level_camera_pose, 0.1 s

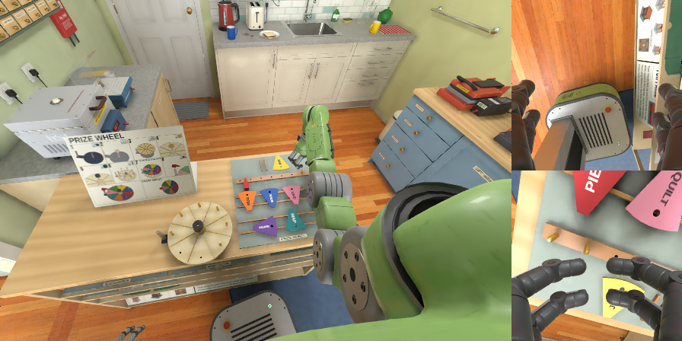R 220 678 577, -1 100 -1, -85 -1 -53, 18, tips 18 -17 130, 18 17 130, -18 17 130, -18 -17 130. L -414 929 -86, 0 100 0, -4 0 100, 126, tips 18 74 147, 18 -74 147, -18 -74 147, -18 74 147. Base. Head -20 52. Camera 1614, 2 79 62, 100 -2 0
R555669394499600499415499447018t500500500i500500500m500500500r500500500 L396732229500600500496500600126t500500500i500500500m500500500r500500500 B500500500 E500500

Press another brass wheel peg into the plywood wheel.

R557675397500600500415500447019r500501500 L396732228500600500496500600126
